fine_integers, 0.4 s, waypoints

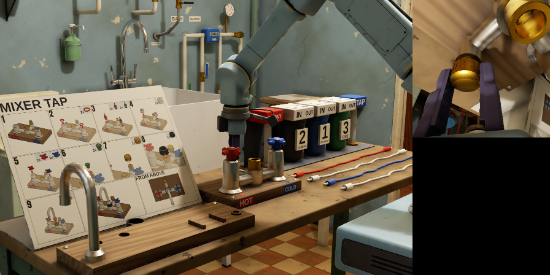R 601 8 71, 0 0 -100, -81 58 0, 28. Base. Camera -324 1041 399, 69 -69 -20, -71 -71 0
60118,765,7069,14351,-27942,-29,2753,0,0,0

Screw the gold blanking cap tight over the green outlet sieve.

61222,1422,7057,186,-31432,-29,1869,-2,-11,0
